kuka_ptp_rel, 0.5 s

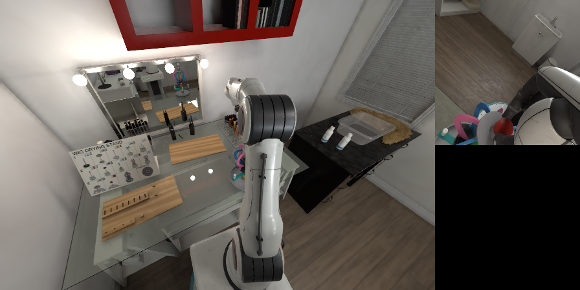R joints 18 23 87 -65 126 104, 488 -236 340, 1 -2 -100, -96 -28 0, 13, tips 21 43 176, 22 91 178, 10 64 89, -14 61 80, -31 59 73. Torso joints 557. Base. Camera 20 127 872, 68 -25 -69, -34 -94 0

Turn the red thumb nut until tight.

PTP_REL {A1 1.88, A2 2.09, A3 -3.13, A4 1.17, A5 4.88, A6 3.72}
GRIP(0.0)
SET_thumb({thumb_x 0.7, thumb_y 1.0, thumb_z -0.7})
